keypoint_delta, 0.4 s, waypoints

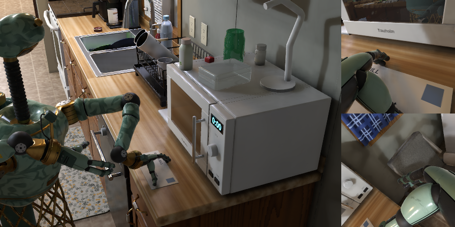R -198 574 842, 47 39 79, 71 36 -60, 81, tips 13 -10 103, 18 89 104, 3 90 105. L -36 853 1125, 60 78 -18, -33 4 -94, 81, tips 12 31 89, 18 -110 89, 4 -111 91. Camera 855, -1 47 88, 100 1 0

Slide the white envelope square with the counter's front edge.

R500500501501500499501499499 L500501500500500500500500500t499499500i500500501m498501501
